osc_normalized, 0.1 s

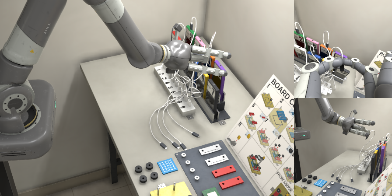R 676 265 271, 83 41 -39, 53 -81 27, 0, tips 0 -13 158, 30 124 157, 0 6 161, -30 126 156. Base. Camera 361 -1024 1251, 7 74 -67, 100 -9 1

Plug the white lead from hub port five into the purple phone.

[0.081, 0.030, -0.001, 0.082, -0.041, -0.068, 1.00, 0.000, 0.000, 0.000, 0.000, 0.000, 0.000, 0.000, 0.000, 0.000, 0.000, 0.000, 0.000, 0.000, 0.000, 0.000]
